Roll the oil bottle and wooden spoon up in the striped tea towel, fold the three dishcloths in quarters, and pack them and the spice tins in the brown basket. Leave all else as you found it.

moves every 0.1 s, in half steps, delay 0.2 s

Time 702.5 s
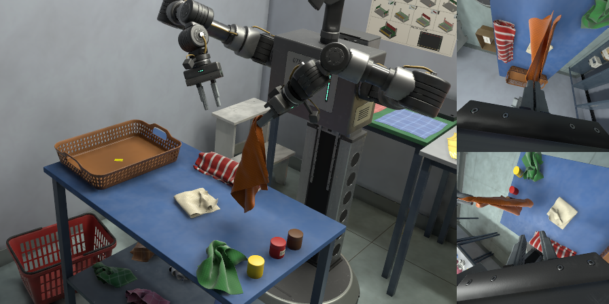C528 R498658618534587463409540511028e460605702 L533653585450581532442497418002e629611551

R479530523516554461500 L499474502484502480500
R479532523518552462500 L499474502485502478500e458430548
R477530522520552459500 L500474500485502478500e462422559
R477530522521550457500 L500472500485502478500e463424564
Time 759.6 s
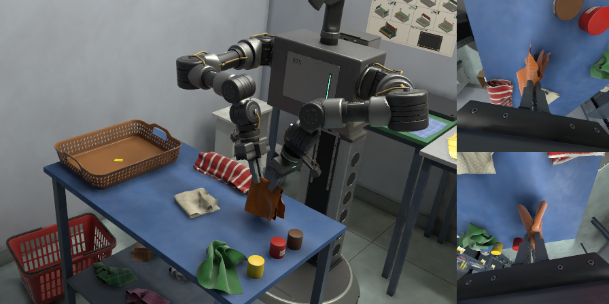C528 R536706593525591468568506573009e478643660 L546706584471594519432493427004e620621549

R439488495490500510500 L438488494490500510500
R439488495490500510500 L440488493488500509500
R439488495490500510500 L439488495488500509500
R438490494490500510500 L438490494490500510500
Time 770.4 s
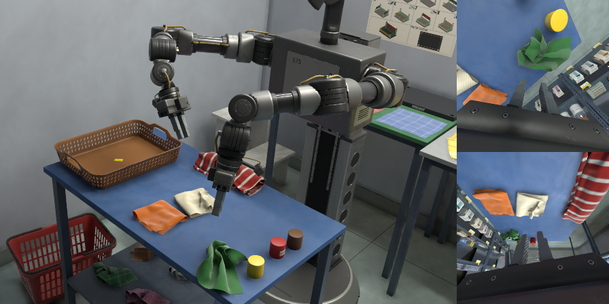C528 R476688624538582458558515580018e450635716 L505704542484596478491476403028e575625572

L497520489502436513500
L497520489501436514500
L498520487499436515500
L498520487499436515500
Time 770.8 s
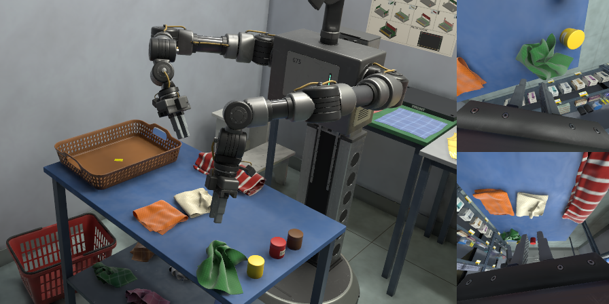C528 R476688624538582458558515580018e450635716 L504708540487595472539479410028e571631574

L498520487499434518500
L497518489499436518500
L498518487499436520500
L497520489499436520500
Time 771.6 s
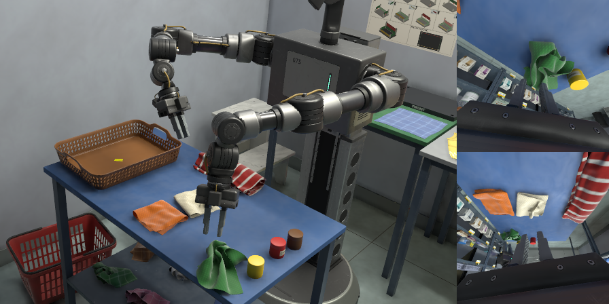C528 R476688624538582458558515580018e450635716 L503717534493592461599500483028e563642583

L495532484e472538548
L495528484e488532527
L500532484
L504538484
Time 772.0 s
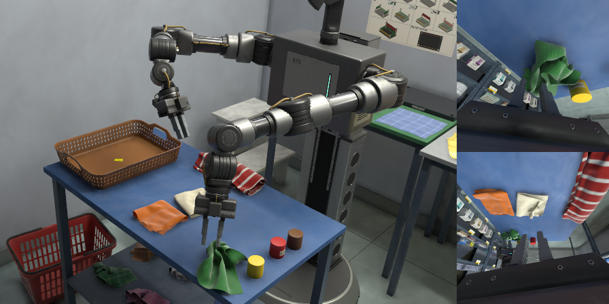C528 R476688624538582458558515580018e450635716 L502723532493591460600504493028e557649592

L504530488500500500500e504514493
L501514494
hold
hold
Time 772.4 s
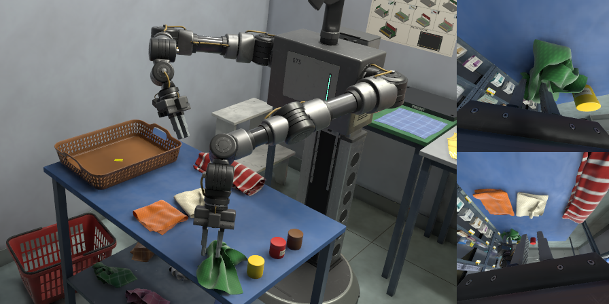C528 R476688624538582458558515580018e450635716 L502730529494592460600503493028e557655593

hold
hold
L501500498500500500472
hold
hold
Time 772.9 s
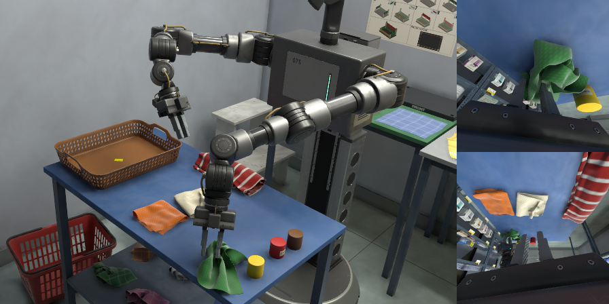C528 R476688624538582458558515580018e450635716 L502730529494591460600503493028e558655592

hold
hold
hold
hold
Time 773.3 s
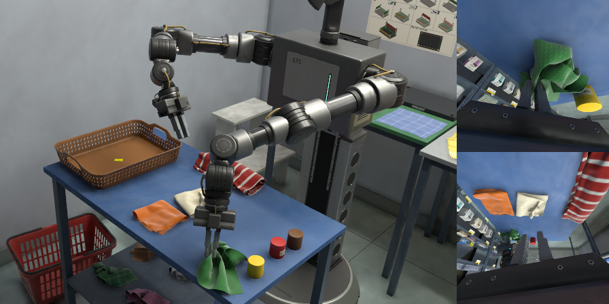C528 R476688624538582458558515580018e450635716 L502730529494591460600503493009e558655592

R500500500500500500510 L500480504
L502458513499498502500
R502500501 L504446518
L503446520501502503500
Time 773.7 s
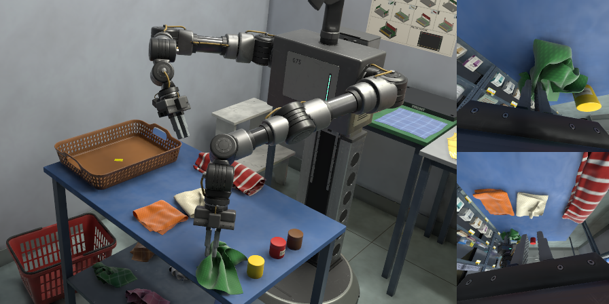C528 R476688624538582458558515580018e450635716 L502729529494591460600503493009e558653592

L504446518
L504446518
L503448520502500501500
L505450521503500504500
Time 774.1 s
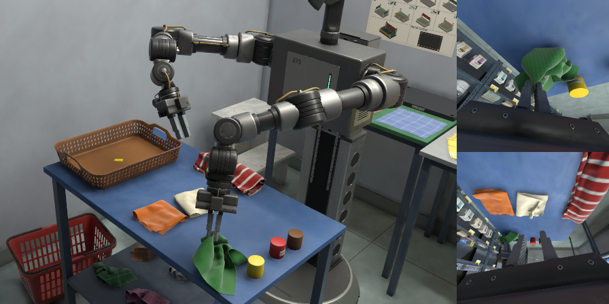C528 R476688624538582458558515580028e450635716 L503717533492591459600505493009e563639582

L508446523503502504500
L508442527505504503500
R501500498 L509438530507506504500
R500500500498502499500 L509440530508506502500e529444488
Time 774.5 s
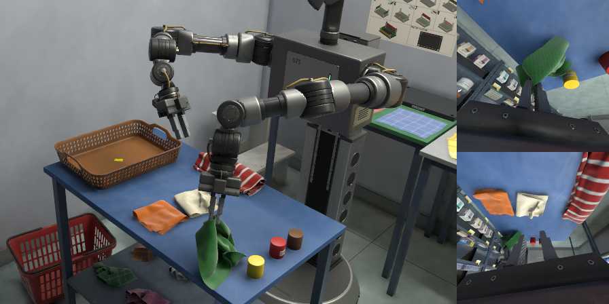C528 R476688624538582458558515580028e450635716 L504706537490591460599507492009e568628578

R506502501497502494500 L509440530506506501500e524440497
R510502503493502487500 L511440531505506503500e524442497
R512502504491502486500 L510440532505506503500e527440501
R512502504491502486500 L509440530507506504500e523444503
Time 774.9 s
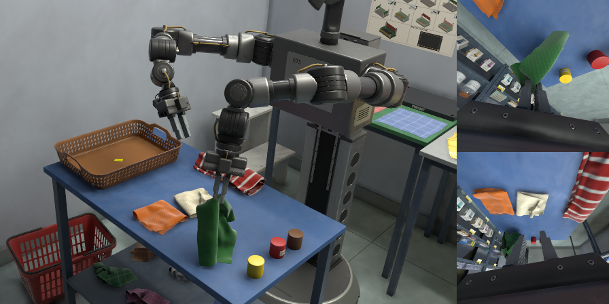C528 R477688624539581456559514580028e450636717 L506693544486593465599510488009e574616575

R512500502492502485500 L509440530507506504500
R511502501492504485500 L512442529508506502500
R511502501493504487500 L516456534507506499500e523460503
R512502502491502486500 L522468539510508499500e525458504
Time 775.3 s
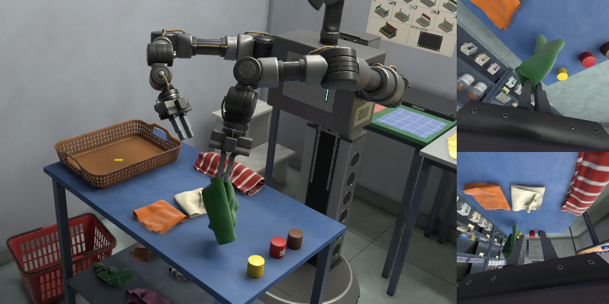C528 R479689625547573451561513578028e449641721 L507680550482594469598514484009e580604575

R512502502492502485500 L526472544511510497500
R512502504492502485500 L529472543512512495500
R511502501492502485500 L527474542511512497500
R512502502492502485500 L527476542511510497500e528472499
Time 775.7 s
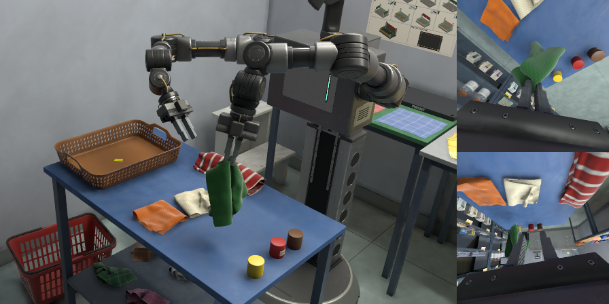C528 R482689625553565446564510576028e449646726 L512672559481595477597514480008e585596575

R512502502492502485500 L526474544513510498500e528464506
R512502504494502486500 L526472544513510498500e528468503
R512502502494502486500 L526472544511510497500
R512502499491502486500 L527474542511512497500
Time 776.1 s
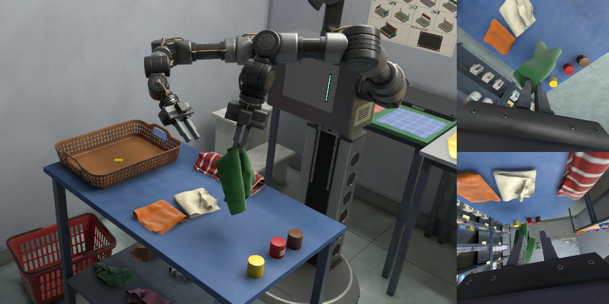C528 R484690625559556442567507574028e449651730 L518666568482597486595514473008e592590575

R511504501491500486500 L528476540513512498500
R512502504492500485500 L527474542512510499500
R512502502494502486500 L526474544512510499500
R511502501494502486500 L526474541510510499500
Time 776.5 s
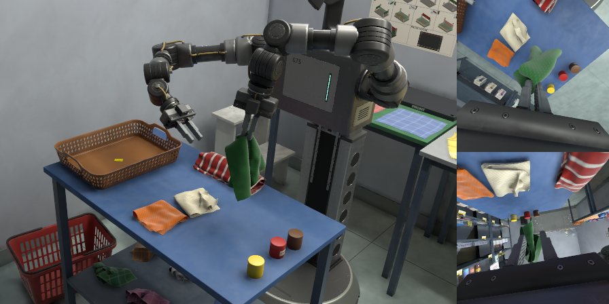C528 R487690626564546439568504574028e450656733 L523660577483598496593515466008e598586574

R506500501 L516484525507506499500
hold
hold
hold
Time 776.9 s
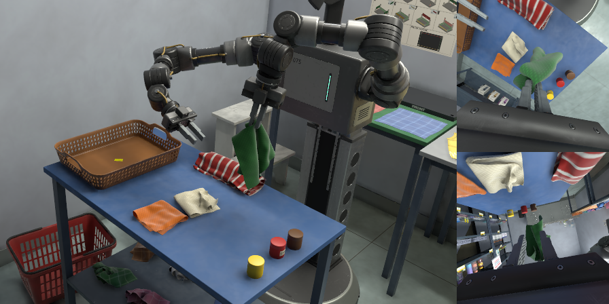C528 R489691626567538436569500573028e451661735 L528656585483598503591517461008e602584573

hold
hold
hold
hold
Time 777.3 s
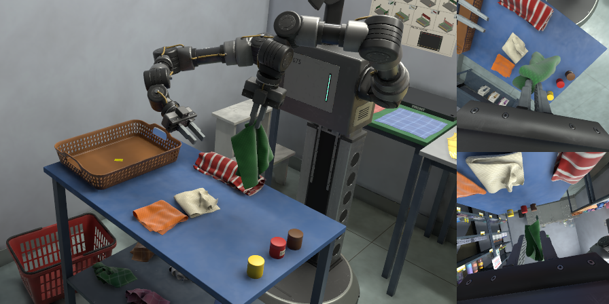C528 R489691626567538436569500573028e451661735 L528656585483598504591517461008e603584573

hold
hold
hold
hold
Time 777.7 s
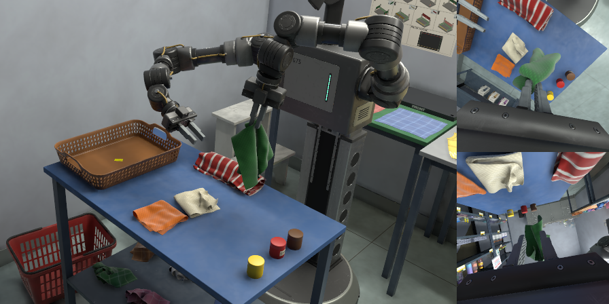C528 R489691626567538436569500573028e451661735 L528656585483598504591517461008e602584573

hold
hold
hold
hold
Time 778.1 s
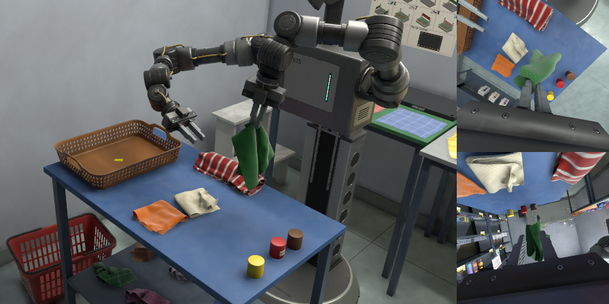C528 R489691626567538436569500573028e451660735 L528656585483598504591517461008e602584573

hold
hold
hold
hold
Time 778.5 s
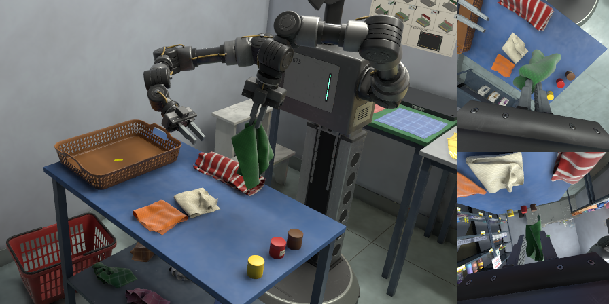C528 R489691626567538436569500573028e451660735 L528656585483598504591517461008e602584573

hold
hold
hold
hold
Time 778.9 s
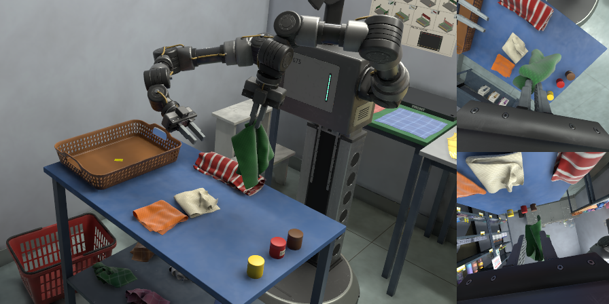C528 R489691626567538436569500573028e451660735 L528656585483598504591517461008e602584573

hold
hold
hold
hold
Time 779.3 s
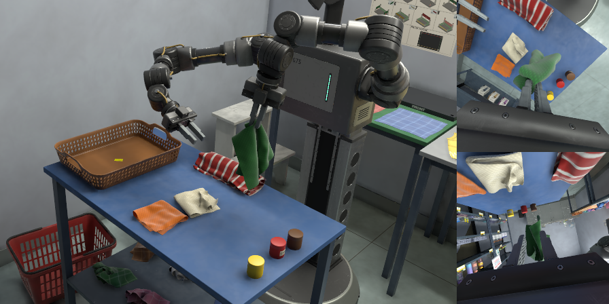C528 R489691626567538436569500573028e451660735 L528656585483598504591517461008e602584573

hold
hold
hold
L497498501498516499500
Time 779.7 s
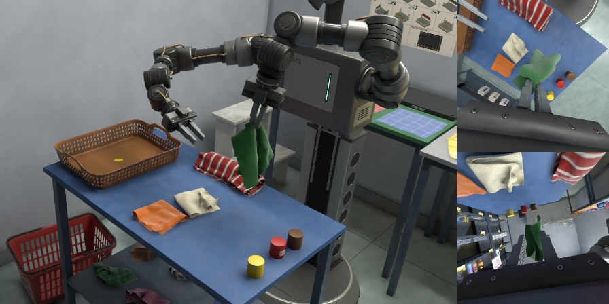C528 R489691626567538436569500573028e451660735 L528656585483598504591517461008e602584573

L496496500496530498500
L496496500496534498500
L496496498496534498500
L496496498498534499500
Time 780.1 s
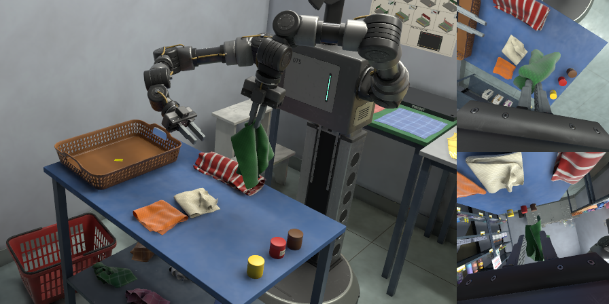C528 R489691626567538436569500573028e451660735 L528655585484599504586516451008e602583574

L496496498498532499500
L496496498498532499500
L496496500496534500500
L496496500497534501500e493488517
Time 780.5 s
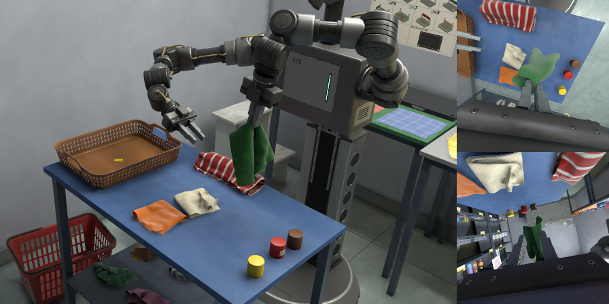C528 R489691626567538436569500573028e451660735 L527655584486599506571514431008e600582576

L496496500498534499500
L496496498498532499500
L496496498497532501500
L496496498497534501500
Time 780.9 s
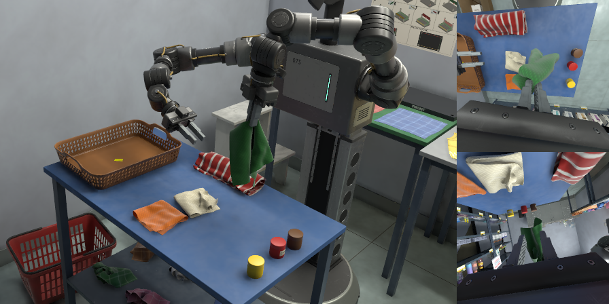C528 R489691626567538436569500573028e451661735 L526654584488599508551513415008e598580580

L496496498497534501500
L496496500500534500500
L494496499500532500500
L494498499499534502500
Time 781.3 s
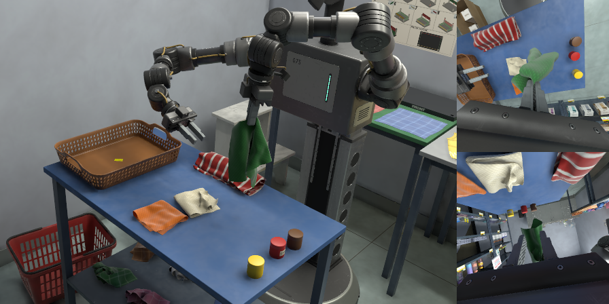C528 R489691626567538436569500573028e451661735 L525653584490599509528511405003e597578582

L496496498499534502500
L498496499500532500500
L496496500500532500500
L494496499499534502500
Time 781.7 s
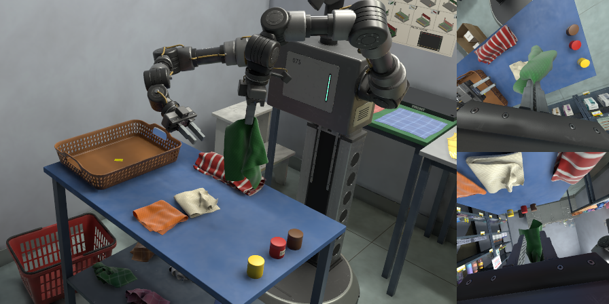C528 R489691626567538436569500573028e451661735 L524652584492599511503511401003e595577585

L496496498499534502500
L496496498499534502500
L496496498499534502500
L496496500501532503500
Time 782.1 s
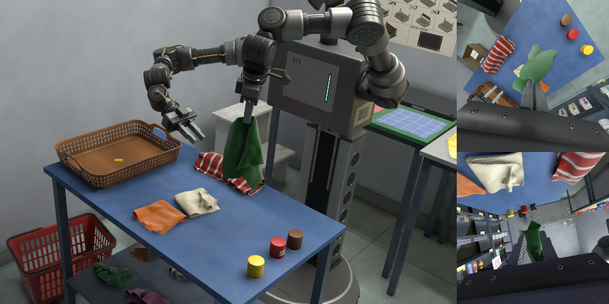C528 R489691626567538436569500573028e451661735 L523651583494599512478510403003e593576588

L496496500502530501500
L498498499500520500500
hold
hold
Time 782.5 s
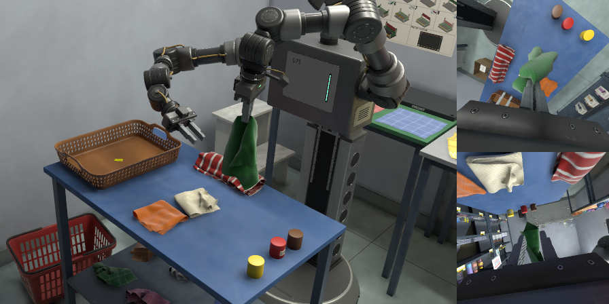C528 R489691626567538436569500573028e451661735 L522651583496599513455510411003e591575591

hold
hold
hold
hold
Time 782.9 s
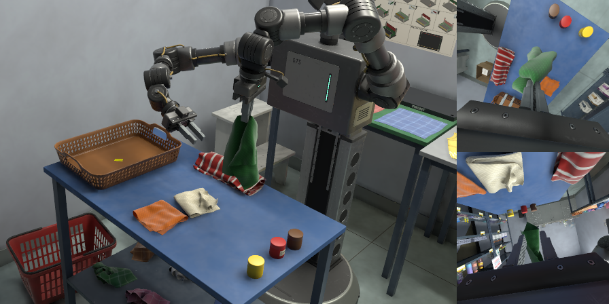C528 R489691626567538436569500573028e451661735 L522651583497599513452510413003e591575591

hold
hold
hold
hold
hold
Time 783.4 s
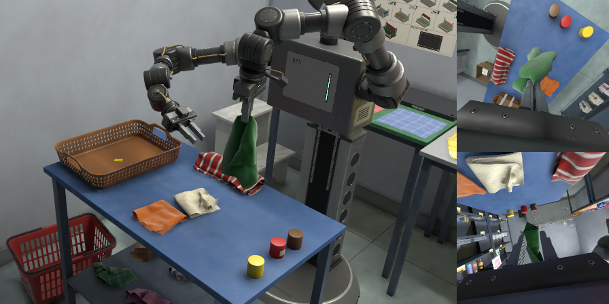C528 R489691626567538436569500573028e451661735 L522651583497599513452510413003e591575591

hold
hold
hold
hold
hold
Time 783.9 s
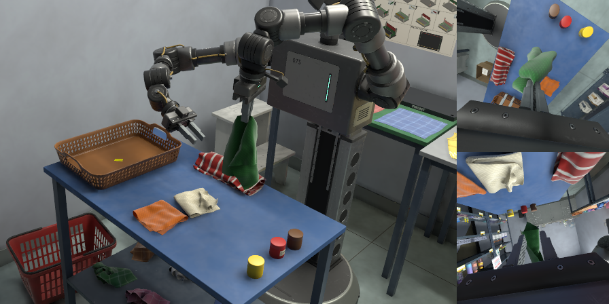C528 R489691626567538436569500573028e451661735 L522651583497599513452510413003e591575591

R510500478497498496500
R520502459495498493500
R523502449493498492500
R524502447493498492500e505516453
R523502449494498494500
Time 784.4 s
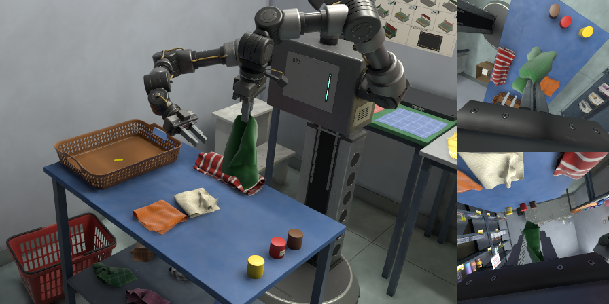C528 R491691621569534436568500574028e451663731 L522651583497599513452510413003e591575591

R523500449494498494500
R523502449493498492500
R523502449493498492500
R522502451494498494500
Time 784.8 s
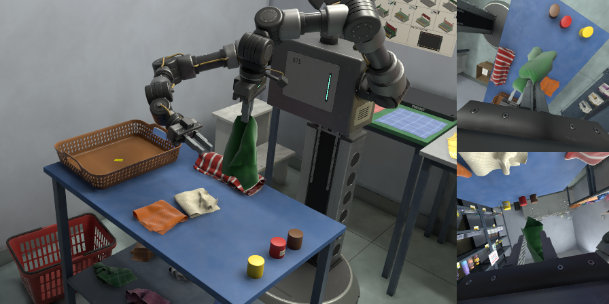C528 R496691609572527436566500575028e452666720 L522651583497599513452510413003e591575591

R523500449494498494500
R525500450493498492500
R524502451493498492500
R523504449495498493500
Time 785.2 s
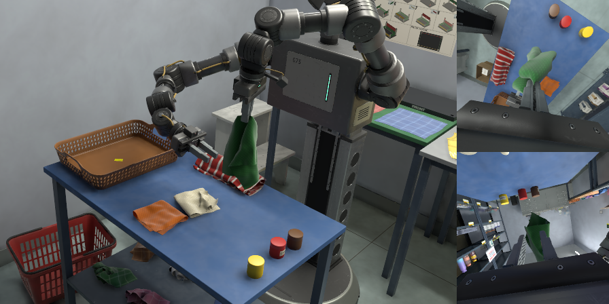C528 R501692598575520437565500576028e455670709 L522651583497599513452510413003e591575591

R522502451494498494500
R524502460
R526504473
R527504478
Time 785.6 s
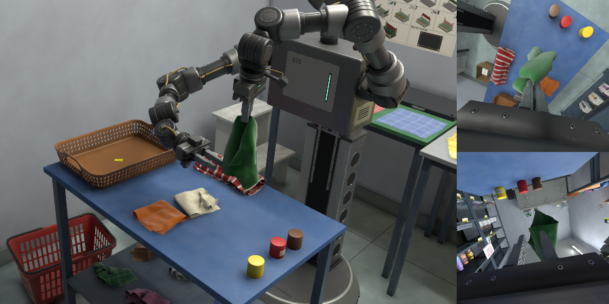C528 R506692588577514438563500578028e460674698 L522651583497599513452510413003e591575591

R524504481
R516502488
hold
hold
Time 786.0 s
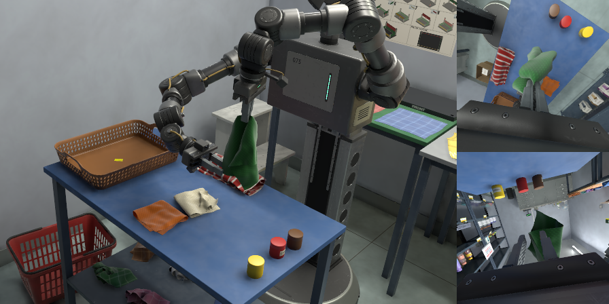C528 R511693583577514437563500578028e463675693 L522651583497599513452510413003e591575591

hold
hold
hold
hold
hold
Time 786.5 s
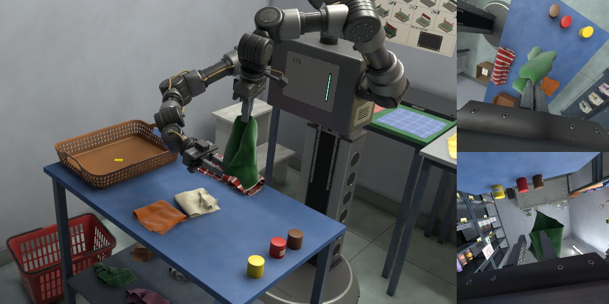C528 R511693583577514437563500577028e463676693 L522651583497599513452510413003e591575591

hold
hold
hold
hold
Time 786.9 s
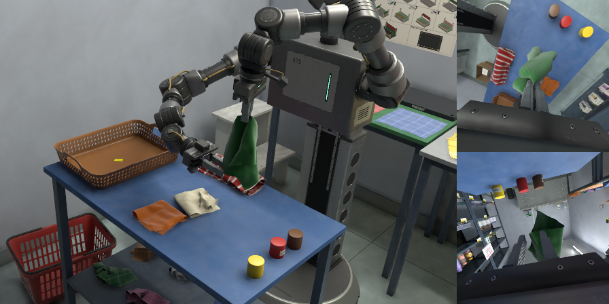C528 R511693583577514437563500577028e463676693 L522651583497599513452510413003e591575591

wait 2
R502498501500500500472
hold
R500500500
hold
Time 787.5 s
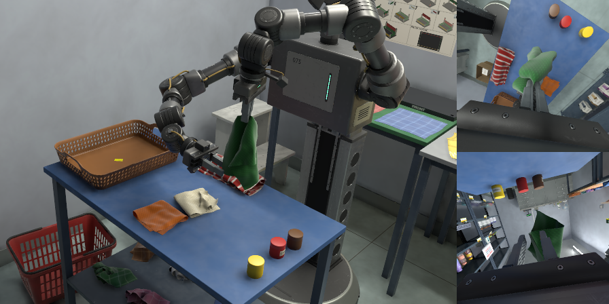C528 R512693583577514437563500577028e463676693 L522651583497599513452510413003e591575591

hold
hold
hold
hold
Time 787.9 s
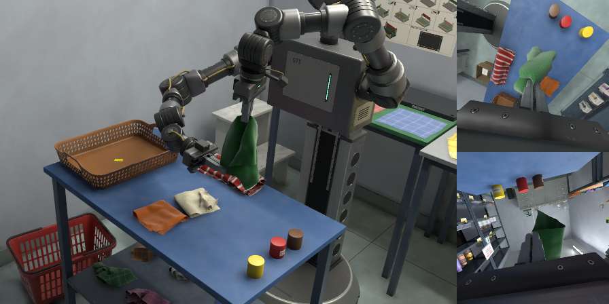C528 R511693583577514437563500577002e463676693 L522651583497599513452510413003e591575591

R501490503504500502500 L503492499501500503526
R501480507506500506500 L504484497503500506500
R500474509505500507500 L506480497503500506500
R498474508507500508500 L510482494503500506500
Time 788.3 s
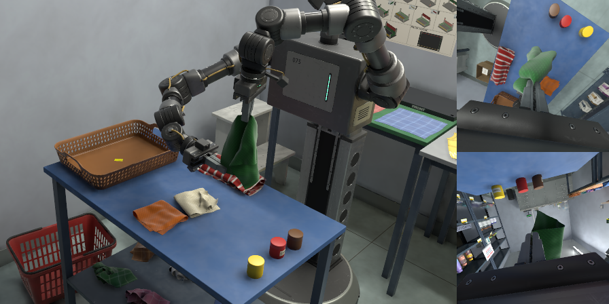C528 R511692583576515437563499577002e463675693 L522650583495599514452510413006e591575591

R496466512511500513500 L518486487504500509500
R497458514513500518500e478434502 L530492478507502513500
R499454515516500520500 L540494472509502514500
R499454515518502521500 L542492473507502513500
